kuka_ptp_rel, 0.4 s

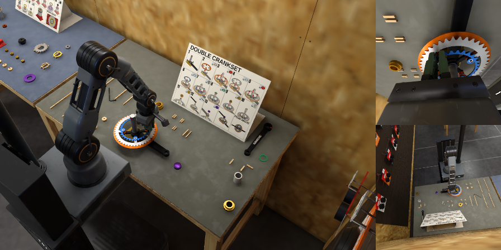R joints 5 24 132 -1 23 78, 388 -27 77, 0 0 -100, -99 -14 0, 8. Torso joints 584. Base. Camera -302 -723 1273, 51 36 -78, 58 -82 0

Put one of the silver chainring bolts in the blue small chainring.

PTP_REL {A1 0.19, A2 -0.48, A3 0.95, A4 0.66, A5 -0.44, A6 15.94}
GRIP(0.0)
